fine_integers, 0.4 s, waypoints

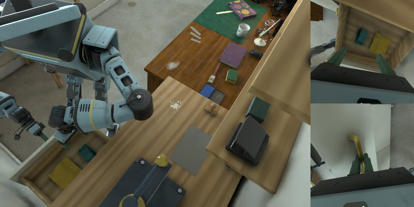R 408 14 741, 30 76 -57, -21 -53 -82, 12. L 406 214 917, 0 0 -100, 96 -29 0, 90. Base. Camera 683 623 1827, -52 -9 -85, -24 97 4
40826,1441,74126,-21523,4113,-2138,1183,40593,21366,91749,25197,18755,56,8957,0,0,0

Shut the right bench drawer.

40724,1481,74036,-21525,4171,-2137,138,40767,21493,94316,25170,18866,-5,8959,20,-17,-4
